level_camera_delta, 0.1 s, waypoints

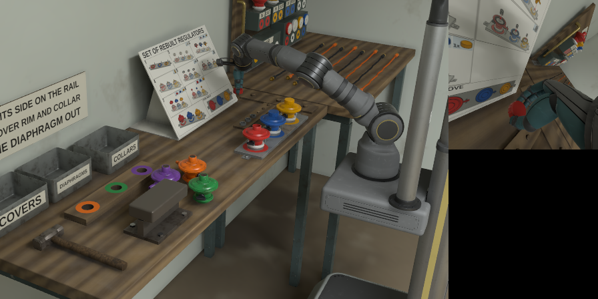R 79 767 2139, 0 100 1, 7 -1 100, 26, tips 13 19 104, 20 58 105, 4 57 105. Base. Camera 850, 2 42 91, 100 -4 0

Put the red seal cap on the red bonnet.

R505477474500479500486t502521493i498488497m500490496 B499500500
